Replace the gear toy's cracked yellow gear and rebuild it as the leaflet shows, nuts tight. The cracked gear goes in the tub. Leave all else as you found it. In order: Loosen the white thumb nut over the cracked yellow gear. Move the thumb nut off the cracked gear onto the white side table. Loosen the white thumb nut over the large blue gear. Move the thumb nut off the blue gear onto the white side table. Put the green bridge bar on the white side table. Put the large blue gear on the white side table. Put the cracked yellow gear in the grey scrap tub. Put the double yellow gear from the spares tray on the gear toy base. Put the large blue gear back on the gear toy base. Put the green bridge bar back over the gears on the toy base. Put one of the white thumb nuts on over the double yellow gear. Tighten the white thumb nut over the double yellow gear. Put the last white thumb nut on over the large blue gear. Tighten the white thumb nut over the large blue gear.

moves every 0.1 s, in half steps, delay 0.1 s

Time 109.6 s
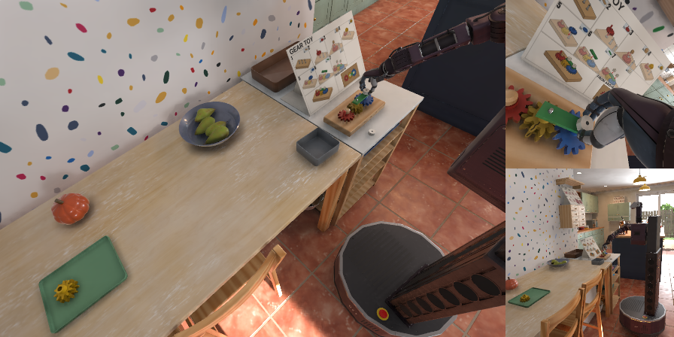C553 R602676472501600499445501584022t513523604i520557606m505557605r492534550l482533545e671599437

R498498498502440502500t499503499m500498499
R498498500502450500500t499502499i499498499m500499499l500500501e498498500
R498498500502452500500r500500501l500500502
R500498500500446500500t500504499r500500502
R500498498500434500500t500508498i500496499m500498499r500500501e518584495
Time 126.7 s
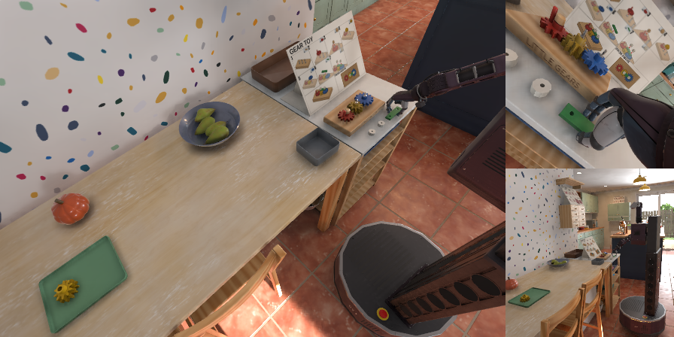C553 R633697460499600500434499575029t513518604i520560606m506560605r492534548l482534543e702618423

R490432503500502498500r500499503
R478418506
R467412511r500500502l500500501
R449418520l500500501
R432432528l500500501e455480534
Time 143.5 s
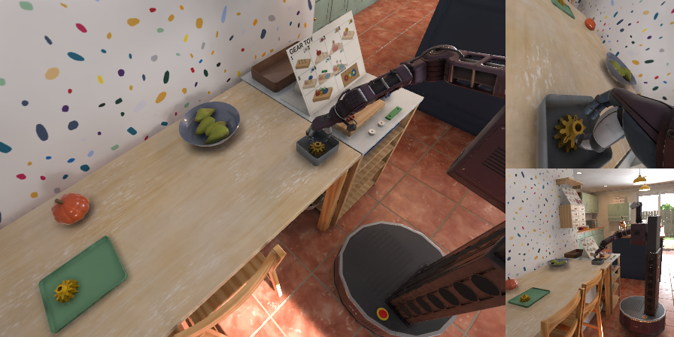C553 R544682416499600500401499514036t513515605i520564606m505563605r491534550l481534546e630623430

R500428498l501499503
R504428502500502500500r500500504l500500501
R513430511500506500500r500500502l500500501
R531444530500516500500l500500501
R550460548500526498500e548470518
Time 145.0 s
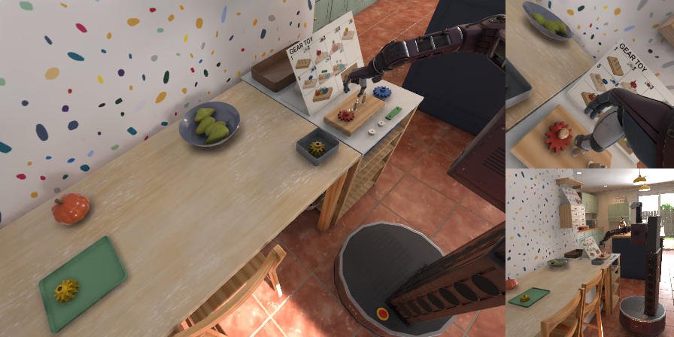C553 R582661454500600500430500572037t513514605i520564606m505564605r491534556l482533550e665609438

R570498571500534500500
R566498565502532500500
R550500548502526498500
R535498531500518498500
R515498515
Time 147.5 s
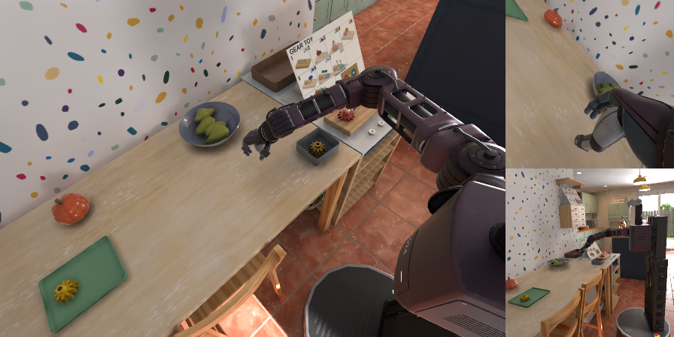C553 R482661380500600501416500554037t513514605i520564606m505564605r491534556l482533550e569608390

B500519519
hold
B501504501
B504508499
B507514499
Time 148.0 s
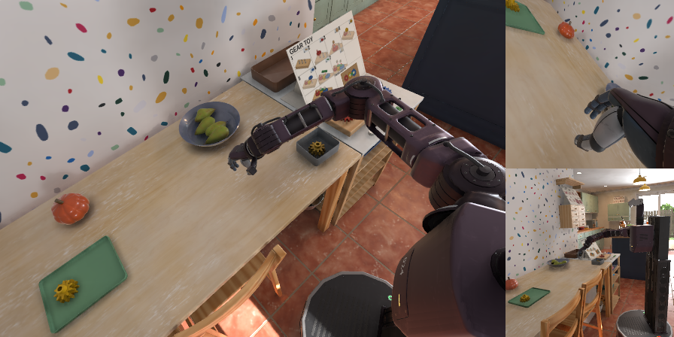C553 R474661369500600500414500550037t513514605i520564606m505564605r491534556l482533550e558608380

B510520500
B513527500
B516533500
B518538500
B520542500
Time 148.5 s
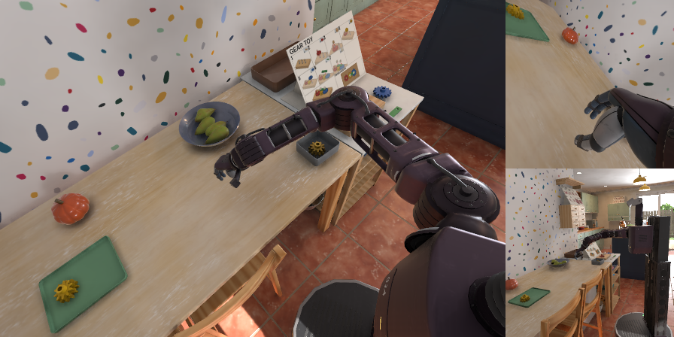C553 R462661359500600500414500550037t513514605i520564606m505564605r491534556l482533550e547608371

B523547500
B525551500
B527555500
B528557500
B529560500
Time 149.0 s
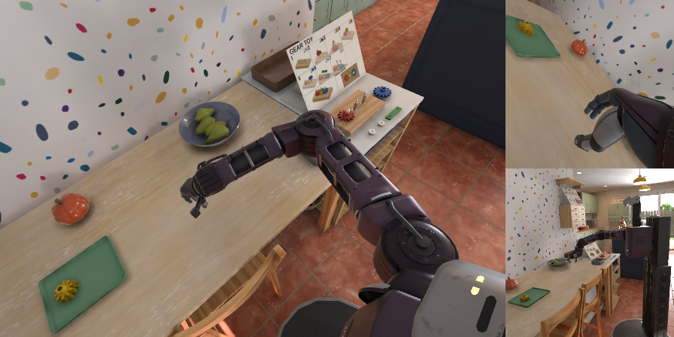C553 R438661339500600500414500550037t513514605i520564606m505564605r491534556l482533550e525608352

B530562500
B530563500
B531564500
B531564500
B531564500
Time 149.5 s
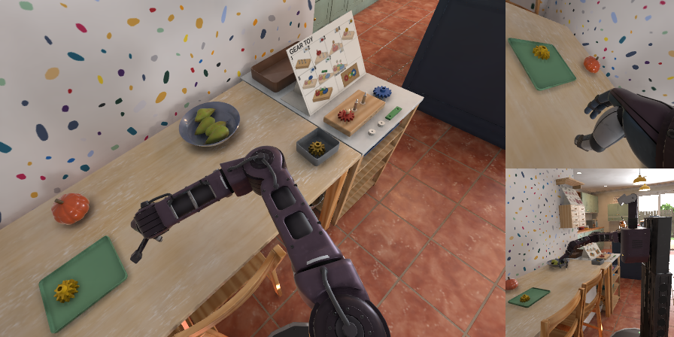C553 R408661314500600500414500550037t513514605i520564606m505564605r491534556l482533550e495608328

B530563500
B530562500
B529559500
B528558500
B526554500
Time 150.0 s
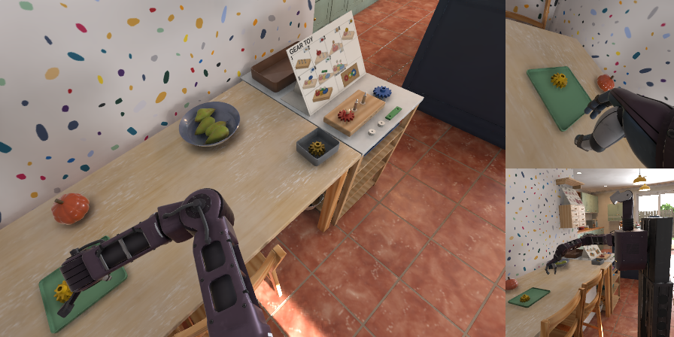C553 R379661290500600500414500550037t513514605i520564606m505564605r491534556l482533550e466608304

B524550500
B522546500
B520542500
B518537500
B515531500
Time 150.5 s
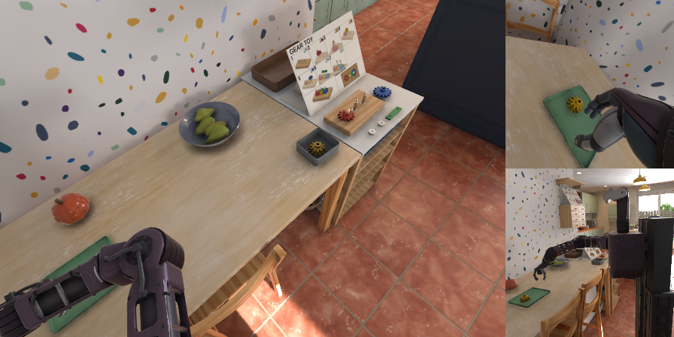C553 R357661272500600500414500550037t513514605i520564606m505564605r491534556l482533550e443608284

B512526500
B510521500
B507514500
B504507500
hold
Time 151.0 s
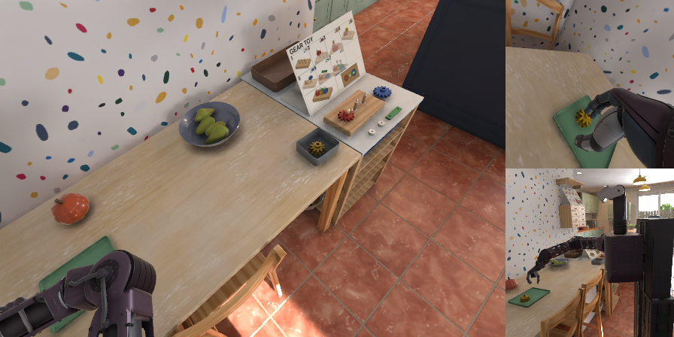C553 R347661263500600500414500550037t513514605i520564606m505564605r491534556l482533550e432608275

hold
hold
hold
hold
hold
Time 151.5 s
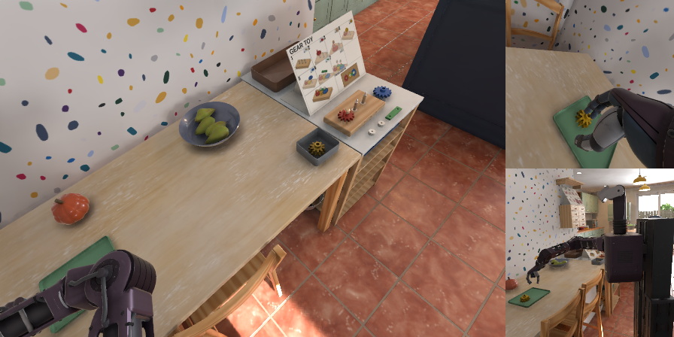C553 R347661264500600500414500550037t513514605i520564606m505564605r491534556l482533550e431608275

hold
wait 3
R491506513
R479516532500498500500
R462528555500496500500
R452538572500494500500
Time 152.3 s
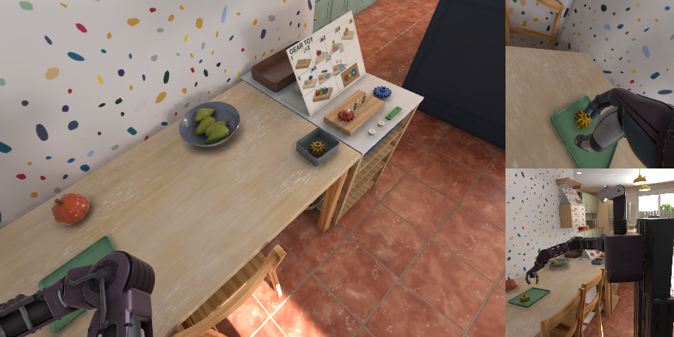C553 R345662266500600500413500550037t513514605i520564606m505564605r491534556l482533550e430609274

R446542581
R447546583502496502500
R457556568502496502500
R470564549502496502500
R484560525
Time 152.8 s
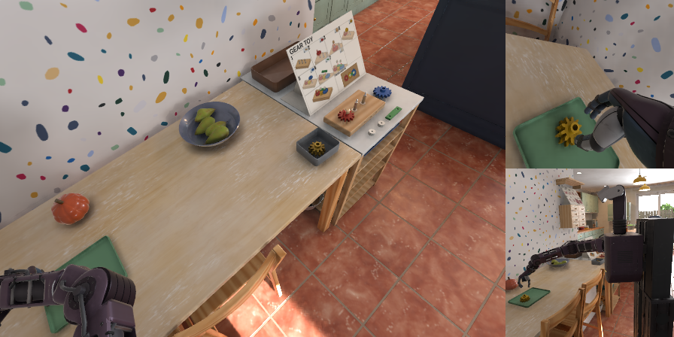C553 R333674285501600500411501546037t513514605i520564606m505564605r491534556l482533550e419615268

R493548509
R500526500
hold
hold
hold
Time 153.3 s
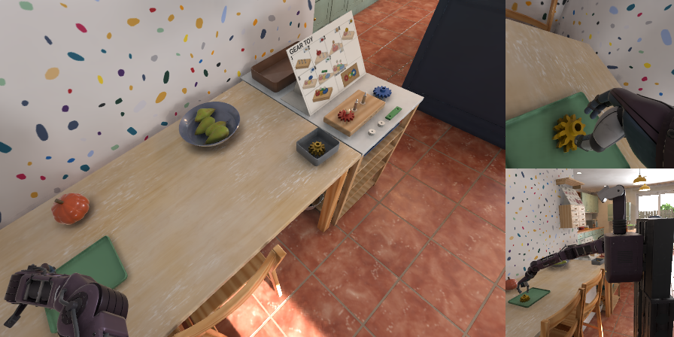C553 R331684289500600500411500545037t513514605i520564606m505564605r491534556l482533550e414621264

hold
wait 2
R500512496t500504500i500498500m500499500
R500526496t500508499i500495499m500497499r500500498l500500499
R500532496t500503500i500498500m500499500r500500499l501500500
R500528498t500499500r500499500
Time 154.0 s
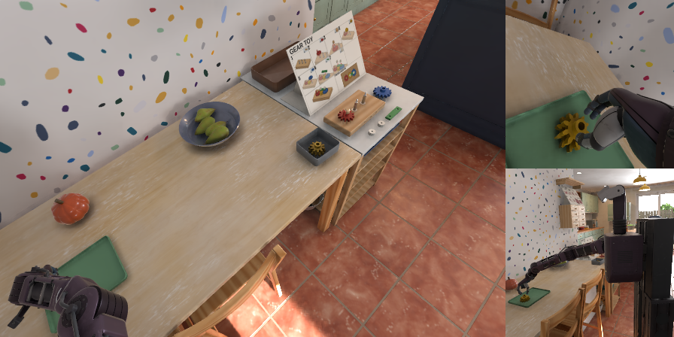C553 R330687289500600500411500545030t513519604i520561605m505562605r491534555l482533549e414622263

R500516498i500502500r500500501l500500501
Ri500501500
hold
Rt500505500i500494500m500494500
Ri500490500m500490500
Rt500505500i500495500m500495500
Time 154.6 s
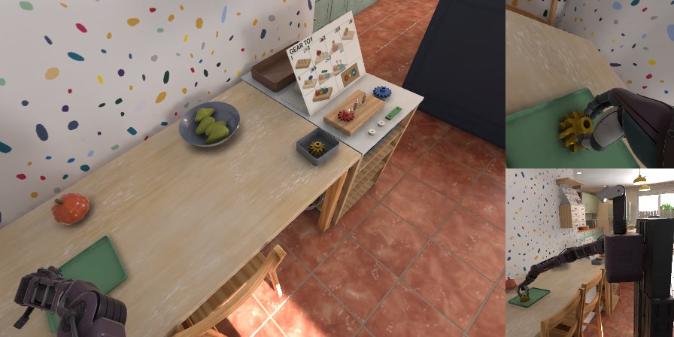C553 R330690289500600500411500545031t513518604i520561605m505561605r491534556l482533550e412625261

Rt500504500i500495500m500495500
Rt500504500
Rt500501500i500499500m500499500
Rt500505499i499497499m500498499r500500499l501500499
Rt501510497i499495498m500496498r500500497l501500498
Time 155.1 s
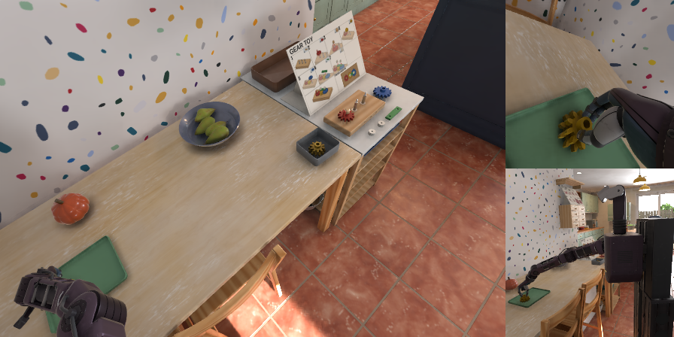C553 R330690289500600500411500545020t513522605i520554606m505554606r491534556l482533550e412625261

Rt501512496i499494498m500495498
Rt501511497l501500498
Rt501512497i499493498m500494498r500500498l501500498
Rt501511497r500500498
Rr500500498l500500498
hold
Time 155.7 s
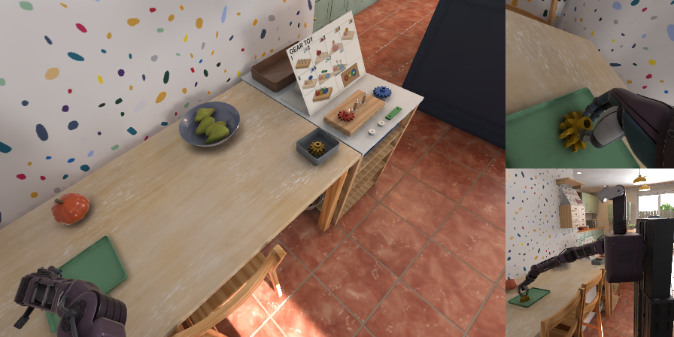C553 R330690289500600500411500545017t513524604i520553605m505553605r492534552l483533547e412625261

R502488498r500500498l500500498e500488506
R502470498
R502450498
R502436496r500501498l500501499
R502428496
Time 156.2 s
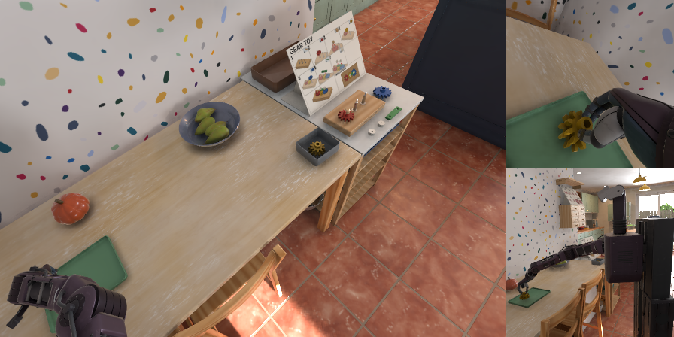C553 R330684289500600500411499545017t513524604i520553605m505553605r492534549l482533545e414621263

R502426496
R505428488
R510432473r500501499l500501499
R518446448e532464521
R528468423500498500500
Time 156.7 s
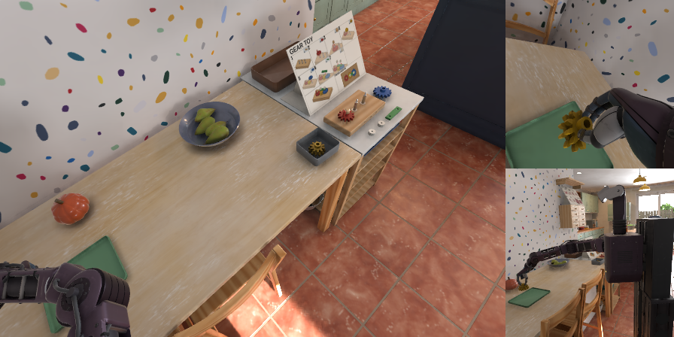C553 R332667286499600501411499545017t513524604i520553605m505553605r492535548l482534543e418612268

R536486405
R540494398
R538498399498498498500
R536500405
R530500419
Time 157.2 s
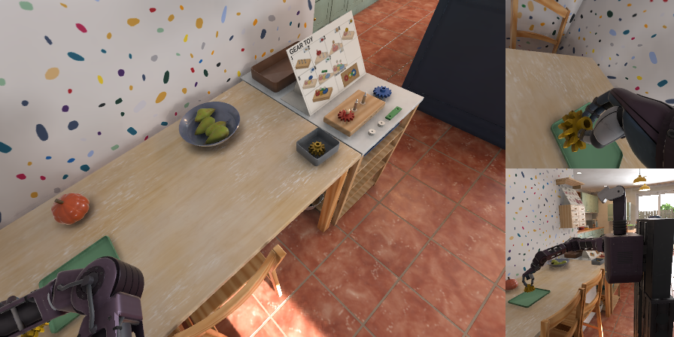C553 R340664263499600501410499544017t513524604i520553605m505553605r492535547l482535543e426609272

R523500440500498500500
R513502461
R507502481
hold
hold
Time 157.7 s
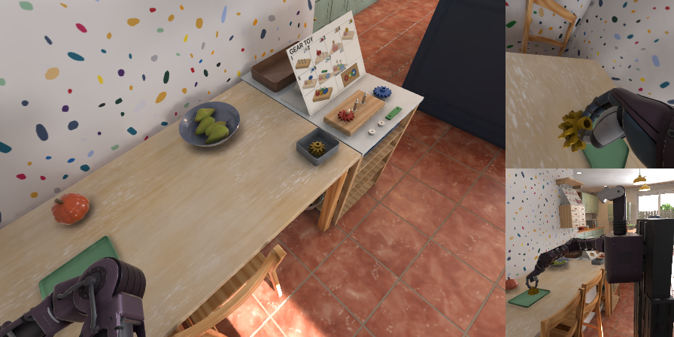C553 R344664252499600501410499543017t513524604i520553605m505553605r492535547l482535543e426610272

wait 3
B499499500
B497495500
B495488500
B492482500
B489477500
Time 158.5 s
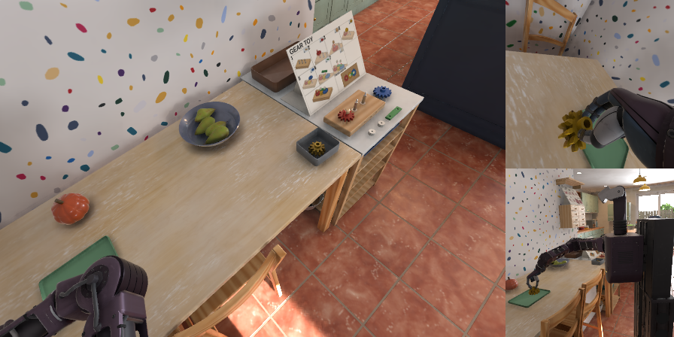C553 R346664253500600501410499543017t513524604i520553605m505553605r492535547l482535543e428610274

B486471500
B483466500
B481461499
B479456499
B477452500
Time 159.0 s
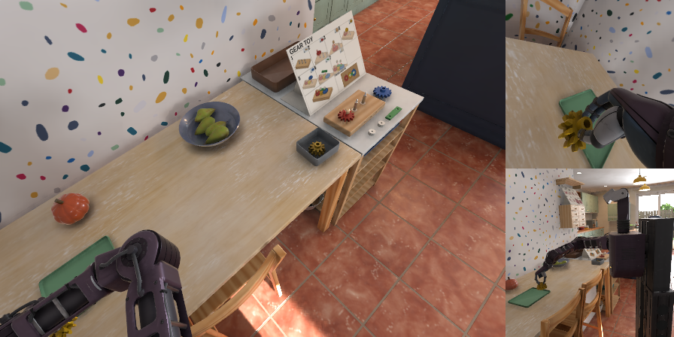C553 R361664266500600501410499543017t513524604i520553605m505553605r492535547l482535543e443610286

B475448500
B474445499
B472442499
B471440500
B470438500
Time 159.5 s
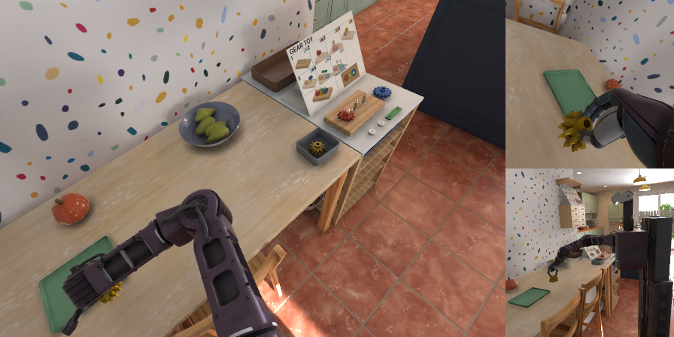C553 R386664287500600500410499544017t513524604i520553605m505553605r492535547l482535543e467610307

B470437499
R500498496 B470436499
B470436500
B470437500
B470438500
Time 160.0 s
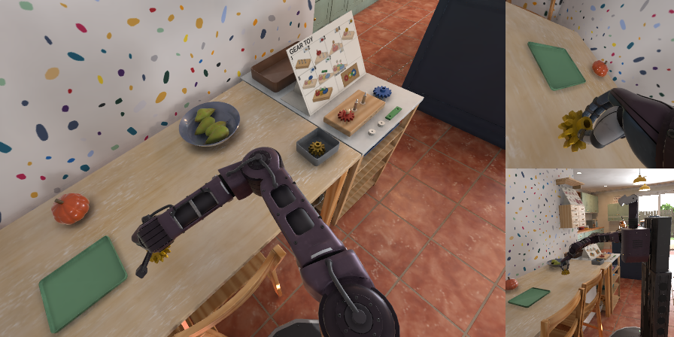C553 R416664312499600500410499544017t513524604i520553605m505553605r492535547l482535543e497610332

B471441499
B471442499
B474445500
B475448500
B477451500
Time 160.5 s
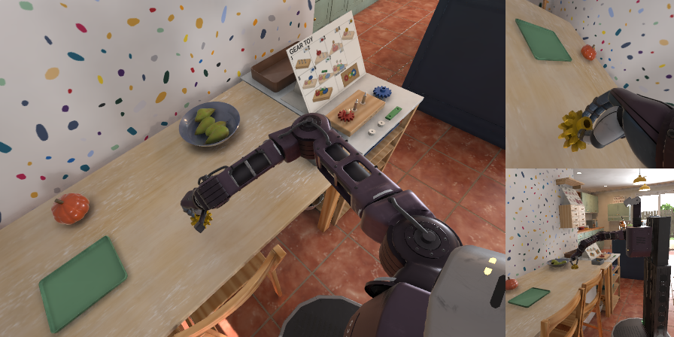C553 R444664335499600500410499544017t513524604i520553605m505553605r492535547l482535543e525610355

B479457499
B481461499
B483465500
B486470500
B489476500
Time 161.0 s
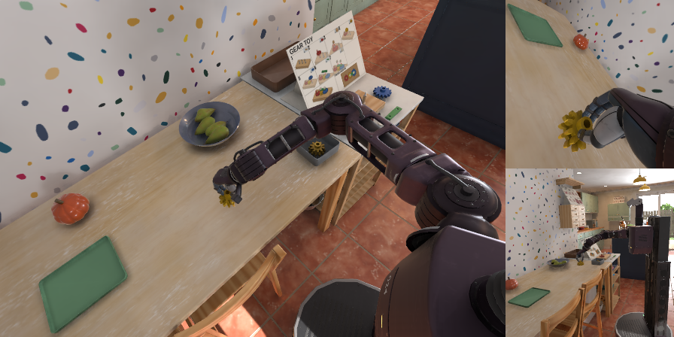C553 R464664351499600500410499544017t513524604i520553605m505553605r492535547l482535543e545610371

B492483500
B494488500
B497494500
B499496497
B500491491
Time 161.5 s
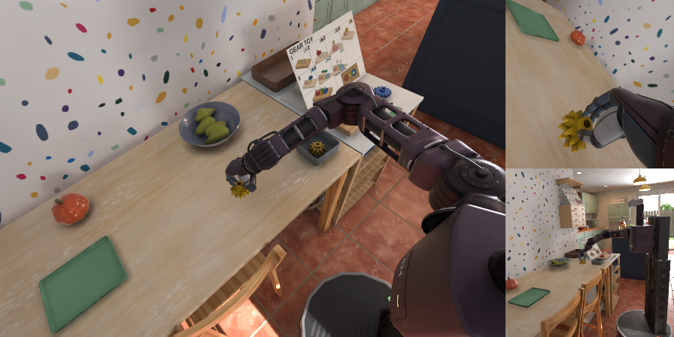C553 R471664358499600500410499544017t513524604i520553605m505553605r492535547l482535543e553610377

B500482482
B500473473
B499464465
B498457458
B498451451
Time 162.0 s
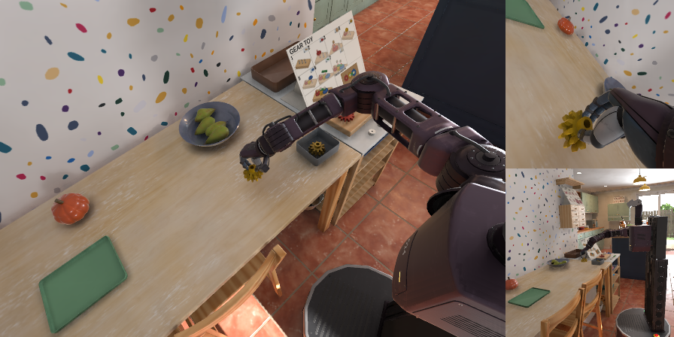C553 R484664376500600501414499551017t513524604i520553605m505553605r492535547l482535543e568610390

B497446446
B497443443
B497441441
B497441441
B497443443
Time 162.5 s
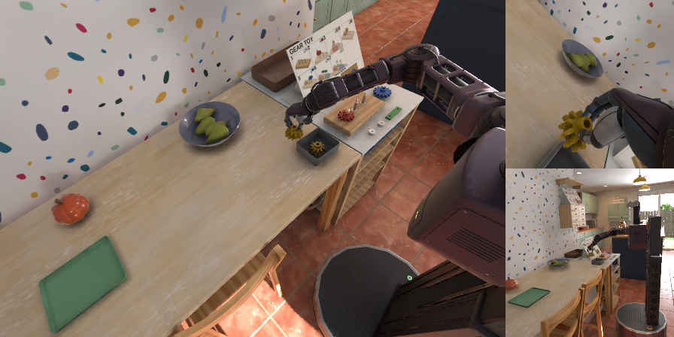C553 R525664420500600501426499568017t513524604i520553605m505553605r492535547l482535543e609610415

B497446446
B497450451
B498454455
B499461461
B499470470
